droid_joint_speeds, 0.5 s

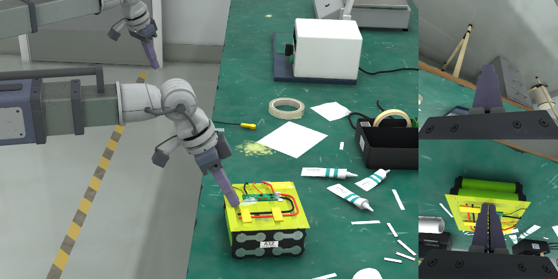R joints 30 43 43 -3 -64 6, 558 -470 840, 36 -25 -90, 58 82 0, 1. L joints 1 155 162 1 -70 -1, 847 182 830, 34 0 -94, 0 100 0, 0. Torso joints 565. Camera -119 -1177 1525, 57 66 -49, 76 -65 1

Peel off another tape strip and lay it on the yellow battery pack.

[-0.01, -0.003, -0.003, -0.02, 0.01, 0.01, 0.83, 0.00, 0.000, 0.000, 0.00, 0.00, 0.00, 0.99, 0.000]
